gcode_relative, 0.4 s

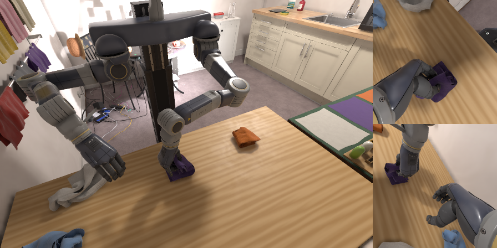R 428 -323 957, 0 0 -100, 81 58 0, 50, tips 15 14 124, 21 79 125, 4 80 125, -13 80 122, -28 82 109. L 422 -98 847, 0 52 -85, 0 85 52, 11, tips 16 -34 123, 21 -59 125, 4 -61 125, -12 -57 122, -28 -90 109. Base. Camera 840 -225 1449, -68 29 -67, 41 91 -3

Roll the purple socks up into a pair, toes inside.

T1 G91 G1 X0.0 Y0.0 Z0.0 A0.0 B0.0 C0.0 S50.5
T2 G91 G1 X0.3 Y-9.6 Z-9.0 A11.8 B-0.1 C-0.5 S0.0
T2 M100 (ring) 0.0 0.9 0.8
